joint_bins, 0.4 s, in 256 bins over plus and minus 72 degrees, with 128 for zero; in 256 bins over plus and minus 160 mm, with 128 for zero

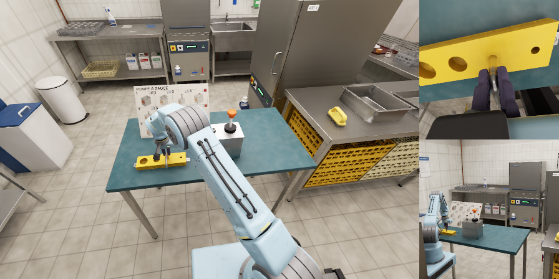R joints -31 57 -2 71 -15 59 13, 619 317 922, 2 0 -100, 1 -100 0, 11. Torso joints 587. Base. Camera 21 174 1579, 71 -9 -70, -13 -99 0

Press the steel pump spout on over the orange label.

128 123 127 128 127 133 127 2 128 128 128 128
